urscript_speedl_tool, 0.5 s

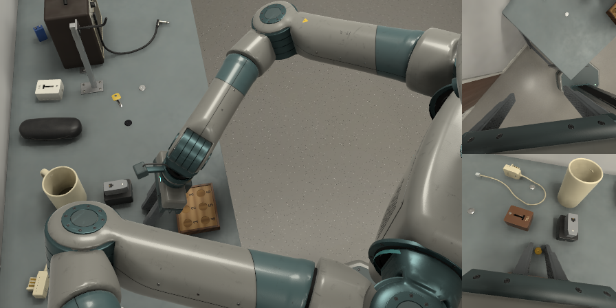R -208 1073 526, -45 89 -8, -19 0 98, 30. L -67 811 -17, 0 100 0, 47 0 88, 128. Base. Camera 1909, -1 84 54, 100 1 0

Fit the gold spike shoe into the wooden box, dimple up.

speedl(in_tool([0.001, 0.000, 0.001, 0.00, -0.01, 0.00]), a=5) # right
rq_move(224) # right
speedl(in_tool([0.000, 0.000, 0.000, 0.00, 0.00, 0.00]), a=5) # left
rq_move(0) # left
set_base([0.000, 0.000, 0.000])
